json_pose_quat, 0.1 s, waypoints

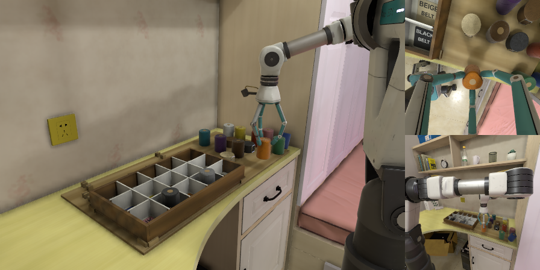R 258 -504 116, 0 0 -100, -58 -81 0, 41, tips 0 -26 199, 24 14 199, -24 13 199. Base. Camera 199 515 494, 26 -91 -34, -96 -28 0
{"arm": {"position": [0.258, -0.504, 0.116], "rotation": [0.001, 0.952, -0.307, 0.001], "gripper": 0.041, "thumb": [0.000, -0.026, 0.199], "index": [0.024, 0.014, 0.199], "middle": [-0.024, 0.013, 0.199]}, "base": [0.000, 0.000, 0.000]}

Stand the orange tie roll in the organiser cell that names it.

{"arm": {"position": [0.260, -0.501, 0.138], "rotation": [0.003, 0.952, -0.307, 0.001], "gripper": 0.039, "thumb": [0.000, -0.025, 0.199], "index": [0.023, 0.014, 0.198], "middle": [-0.023, 0.013, 0.199]}}
